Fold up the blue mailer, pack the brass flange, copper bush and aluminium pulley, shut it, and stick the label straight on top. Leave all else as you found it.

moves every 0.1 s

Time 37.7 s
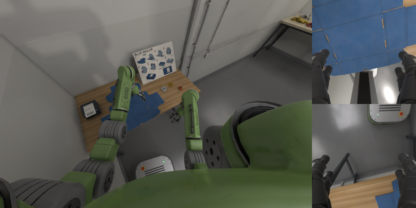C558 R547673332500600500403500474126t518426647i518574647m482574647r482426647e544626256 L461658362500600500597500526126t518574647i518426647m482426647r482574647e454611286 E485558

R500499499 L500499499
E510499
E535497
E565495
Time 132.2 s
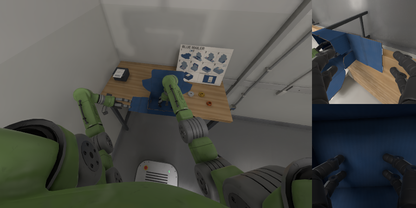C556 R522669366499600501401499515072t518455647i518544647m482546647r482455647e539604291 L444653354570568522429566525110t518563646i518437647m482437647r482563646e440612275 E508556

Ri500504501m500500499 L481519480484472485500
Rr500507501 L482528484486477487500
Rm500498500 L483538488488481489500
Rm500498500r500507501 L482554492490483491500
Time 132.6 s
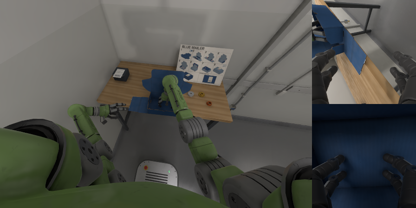C556 R522669367499600501401499515072t518456647i518544647m482546646r482456646e539604291 L436664347573559534441580486110t518563646i518437647m482437647r482563646e441616269 E508556

L483562494492485493500
L489544497495491496500
L496517500
Rr500508501
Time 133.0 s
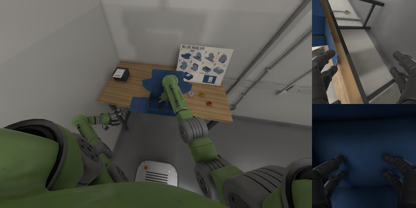C556 R523669366500600501401499515072t518456647i518544646m482544646r482455646e540604291 L432681345572556540451583472110t518563646i518437647m482437647r482563646e438621269 E508556

hold
hold
hold
L501501503
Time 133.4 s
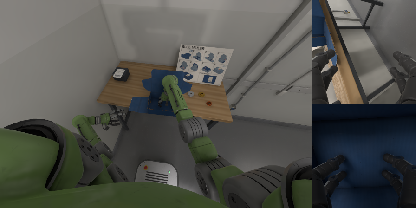C556 R522669366500600501401499515072t518456647i518544646m482544646r482455646e539604291 L431681345572557540450582472110t518563646i518437647m482437647r482563646e438621269 E508556

L501501504
L501501504
Rr500508502
Rr500509502
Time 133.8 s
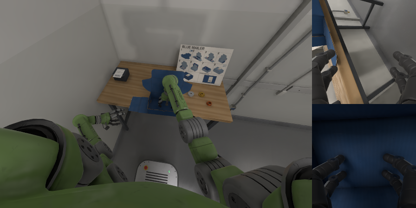C556 R522669366500600501401499515072t518456647i518544646m482544646r482455646e539604291 L432681346572557540450582472110t518563646i518437647m482437647r482563646e438621269 E508556

hold
L502504501
L511520499500499500500
Rr500509501 L520535499500498500500
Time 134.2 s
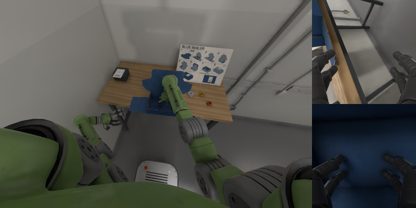C556 R523669366500600501401500515072t518456647i518544646m482544646r482456647e539604291 L433684346572557540450582472110t518563646i518437647m482437647r482563646e439623269 E508556

L525533502499498501500
Ri500504502 L525520507
L525509515500499501500
L523500519502501501500t500497500i500503500m500503500r500497500
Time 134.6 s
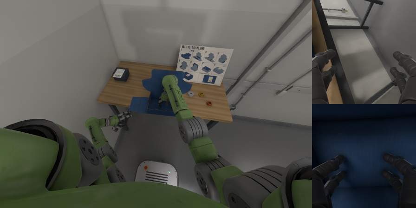C556 R522669366500600501401500515072t518456647i518544647m482544646r482456647e539604291 L444694348570558541450582471110t518563646i518437647m482437647r482563646e443626268 E508556

Rr500509500 L511483518505506502500t500496501i500505501m500506501r500494501
L500467513508511504500t500489502i500517502m500517502r500483502
L497460511509515504500t500481502i500528501m500528501r500472501
L501461510508516502500t500482500i500527499m500527499r500473499
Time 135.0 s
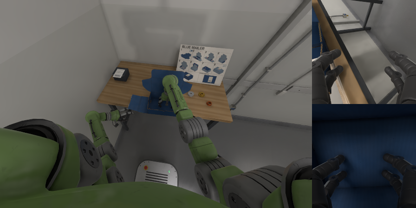C556 R522669366499600501401499515072t518456647i518544647m482544646r482456646e539604291 L446683353573557537443581487082t518551648i518453648m482454648r482547648e442624270 E508556

L504462510506517501500t500474496i500535493m500534493r500465493
L508463509504518501500t500510499i500483499m500479499r500517499
Ri500503501 L514464507502518500500m500466499
Rr500509501 L519468505500517500500t500519500i500472501m500457498
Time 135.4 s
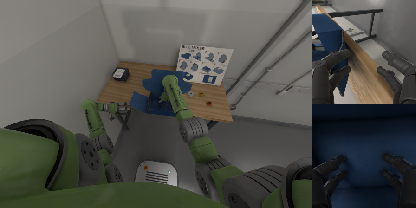C556 R523669366499600501401499515072t518456647i518544647m482544646r482456646e540604291 L450667356580556522441581507075t518548648i518457648m482457648r482543648e439618278 E508556

L513480503500511500500m500472495
L505493502m500483495
Lm500492497
Lm500498499
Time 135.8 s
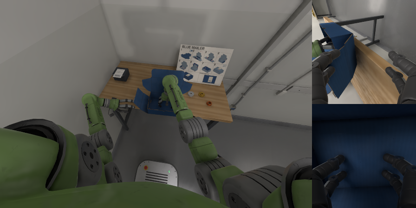C556 R522669366499600501401499515072t518456647i518544646m482544646r482456646e539604291 L453661356581556514442581512092t518554647i518447647m482432643r482554647e439615281 E508556

Lm500502501
L503498503499501500500t500497500i500502500m500506502r500498500
L512488509496504502500i500504500m500515503r500496500
L522477516493508504500t500492500i500507500m500518502r500493500
